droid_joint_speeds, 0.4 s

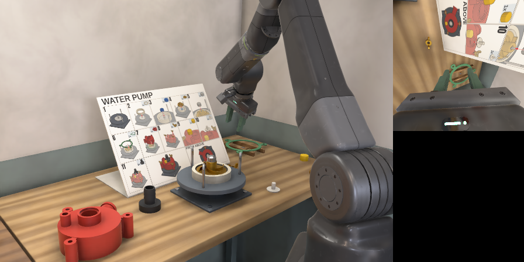R joints 44 45 74 -5 32 69, 488 -524 148, 31 -37 -88, 87 -26 42, 44. Torso joints 441. Base. Camera 36 652 484, 43 -86 -28, -89 -46 1

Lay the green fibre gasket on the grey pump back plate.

[0.15, 0.60, -1.19, 0.18, 1.36, -1.02, 0.60, 0.000, 0.000, 0.000, 0.000]
